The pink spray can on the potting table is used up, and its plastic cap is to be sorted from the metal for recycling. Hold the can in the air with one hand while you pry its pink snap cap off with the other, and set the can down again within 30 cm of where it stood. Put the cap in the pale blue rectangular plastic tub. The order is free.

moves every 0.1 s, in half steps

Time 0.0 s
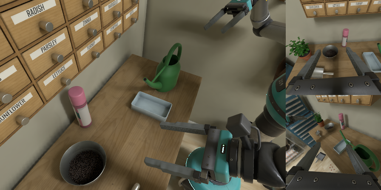C549 R571580401430550449463536586080e657597454 L511590290419545537540497592080e593620253

hold
R500506500 L500504500
R500518500e500518500 L500518500e500518500
R500532500e498534501 L500534500e499534498
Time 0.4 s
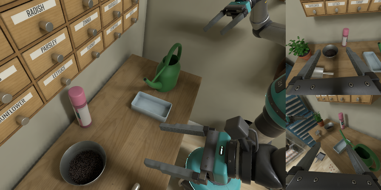C549 R571583401430550449463536586080e657599453 L511593290419545537540497592080e593621253

R500546500e500546500 L500548500e503546501
R500554500e506548498 L500552500e506550504
R500550500e506546498 L500548500e503548503
R500540500e500540500 L500542500e500542500
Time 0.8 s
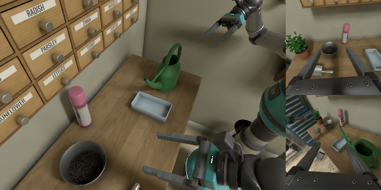C549 R571594401430550449463536586080e658609453 L511604290419545537540497592080e594632253

R500540500e498542501 L500542500e500542500
R500540500e498540501 L500540500e497540499
R500530500e492534503 L500530500e492532495
R500514500e492520503 L500514500e492518495
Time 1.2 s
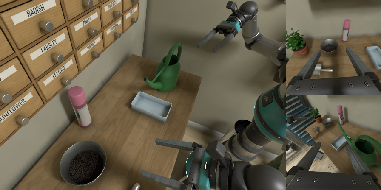C549 R571601401430550449463536586080e657618453 L511611290419545537540497592080e593640253

hold
hold
hold
hold
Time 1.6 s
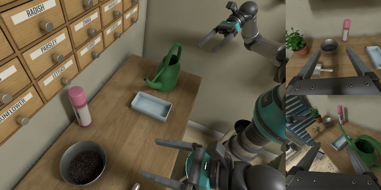C549 R571601401430550449463536586080e657618454 L511611290419545537540497592080e593641253

R491502493504498499500 L490508512
R479500482508494497500 L476516528500502500500
R464498471512490498500 L459528545
R453498460514488497500 L447536558500504500500
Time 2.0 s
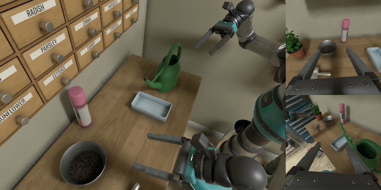C549 R566601397434554448459531586080e648616454 L504616298419546538541497591080e591641253

R447496454518486496500 L441540565
R442496447519484495500 L438542568498504501500
R441496443521482494500 L434544569498504501500
R441496445519482495500 L433544567500504500500
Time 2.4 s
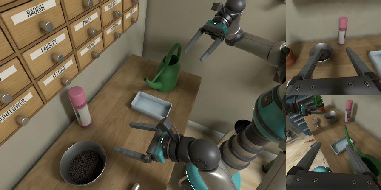C549 R553600385443565449449520584080e624611449 L490625312420546539543498590080e583640258

R441492445520482497500 L436544569500504500500e457512552
R443492444520484497500 L436546569500504500500e458516560
R443492444519484495500 L433546567500504500500e461512561
R443494444519484495500 L434546565498504501500e463508563
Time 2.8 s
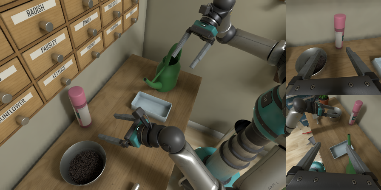C549 R540598373452574453439510579080e605602438 L476635327422547541546499589080e573642270

R446492445520484497500 L434548565
R448492447520484497500 L434548565500504500500
R455492455516486496500 L441544558
R465494464512490498500 L450536548500502500500
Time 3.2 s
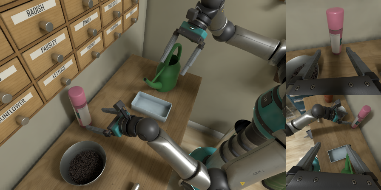C549 R530597362460582459431502572080e593591424 L463646340423547543548500588080e566642284

R478494476508494499500 L464526537
R486496484504496500500 L477516524501502502500
R493498492 L491508510
R497500499500500500500 L497502503500500500500
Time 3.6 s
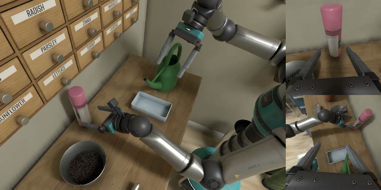C549 R527596359461583460429500570080e590588419 L459649345423547544549500587080e563640290

hold
R500500500
L498502501
L488508509
L475516518
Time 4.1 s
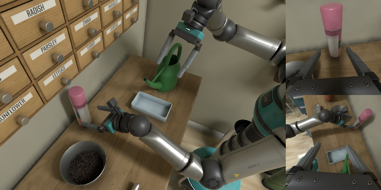C549 R527596359461583460429500570080e590587419 L457649345423547543549500587080e562640291

L457526529
L446532533
L446532533
L451530529
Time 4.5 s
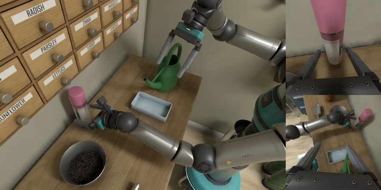C549 R527596359461583460429500570080e590587419 L447656352423547544549500587080e556633302

L465522520
L479512512500500500460
L489506506500500500460
L494502502500500500460
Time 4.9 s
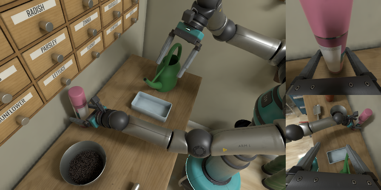C549 R527596359461583460429500570080e590587419 L442659355423547544550500587069e552626309

L498500501500500500460
L500500500500500500460
L502502499500498500490
L500502500500498500490
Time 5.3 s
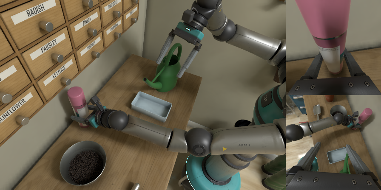C549 R527596359461583460429500570080e590587419 L441659355423547543549500587056e552626309

L500502500500500500490
hold
hold
L500486500
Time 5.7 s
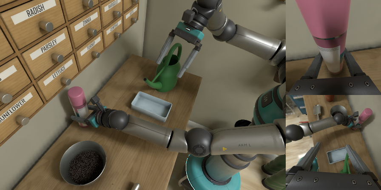C549 R527596359461583460429500570080e590587419 L442659355423547543549501587056e552626309

L500470500
L500442500
L506428500500502500500
L522432502502508499500
